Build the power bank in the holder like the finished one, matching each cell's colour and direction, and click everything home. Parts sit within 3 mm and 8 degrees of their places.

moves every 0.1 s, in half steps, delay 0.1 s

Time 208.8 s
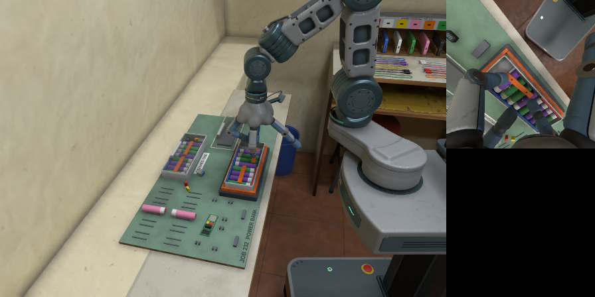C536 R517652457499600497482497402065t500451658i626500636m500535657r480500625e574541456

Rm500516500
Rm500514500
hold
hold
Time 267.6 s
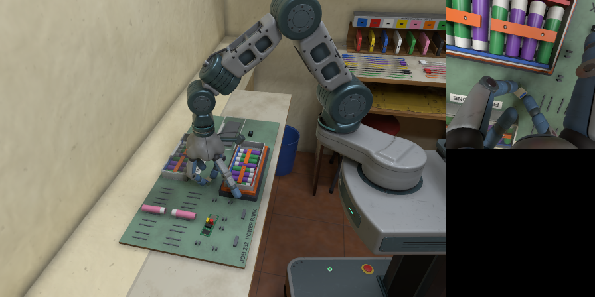C536 R482665438501600500424501435022t500480658i626500636m500520657r480500625e536552444

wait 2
Rt500504500m500495500
hold
Rt500504500m500496500
Rt500503500
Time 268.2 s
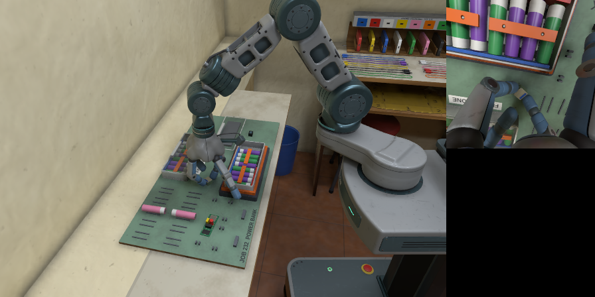C536 R482665438501600500424501435016t500482658i626500636m500517658r480500625e536552444

Rt500504499m500496500
Rt500505499m500495499
Rt500505498m500493498
Rt500505497m500492497
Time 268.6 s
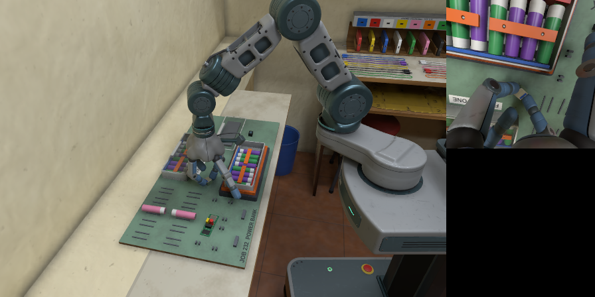C536 R482664438501600500424500435014t500484658i626500636m500517659r480500625e536552444

Rt500505496m500491496
hold
hold
R502482486500512500500
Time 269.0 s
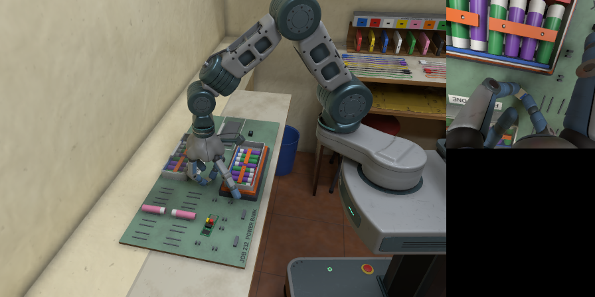C536 R482665438501600500424500435014t500484657i626500636m500517659r480500625e536552444

R504466467500528500500
R507468430501558502500e518488472
R510482400500586500500
R512494386500600500500
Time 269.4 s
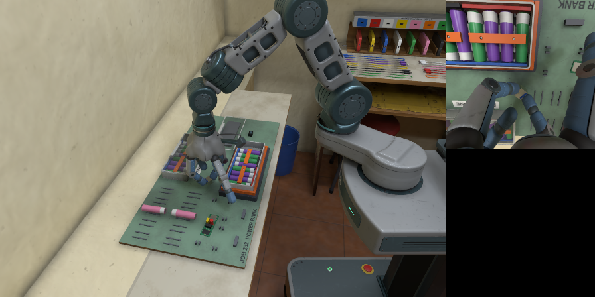C536 R483659428500600500408500462014t500484657i626500636m500517659r480500625e539550438

R512502384500598500500
R510510404500582500500
R510512431497560499500
R505508464497534499500
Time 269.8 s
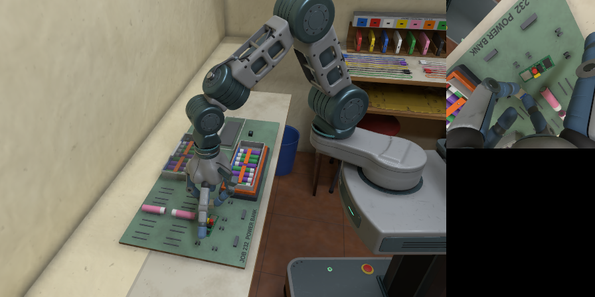C536 R486660406500600501403500525014t500484657i626500636m500517659r480500625e537549427

hold
hold
hold
hold
